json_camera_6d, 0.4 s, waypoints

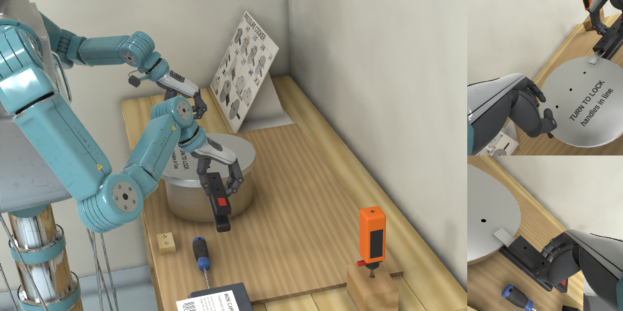R -36 76 1643, -4 89 46, 98 -5 18, 26, tips 15 27 124, 21 67 125, 4 68 125. L -119 -88 1861, 7 88 47, -100 5 7, 9, tips 17 -30 106, 18 -64 108, 6 -43 74. Base. Camera 994, -7 -88 -46
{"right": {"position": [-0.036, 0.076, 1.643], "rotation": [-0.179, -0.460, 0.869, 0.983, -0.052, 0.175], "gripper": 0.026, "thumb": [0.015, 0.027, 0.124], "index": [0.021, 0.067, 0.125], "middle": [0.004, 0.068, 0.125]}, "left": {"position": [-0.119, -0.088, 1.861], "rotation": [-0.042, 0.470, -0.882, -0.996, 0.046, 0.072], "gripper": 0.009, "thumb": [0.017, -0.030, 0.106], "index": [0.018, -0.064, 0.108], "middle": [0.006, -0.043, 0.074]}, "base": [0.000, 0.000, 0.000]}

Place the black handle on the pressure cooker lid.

{"right": {"position": [-0.038, 0.080, 1.644], "rotation": [-0.185, -0.459, 0.869, 0.980, -0.149, 0.130], "gripper": 0.012, "thumb": [0.018, 0.053, 0.115], "index": [0.020, 0.050, 0.120], "middle": [0.004, 0.061, 0.123]}, "left": {"position": [-0.119, -0.088, 1.861], "rotation": [-0.042, 0.470, -0.881, -0.996, 0.046, 0.072], "gripper": 0.009, "thumb": [0.017, -0.029, 0.106], "index": [0.017, -0.064, 0.108], "middle": [0.006, -0.043, 0.074]}, "base": [0.000, 0.000, 0.000]}
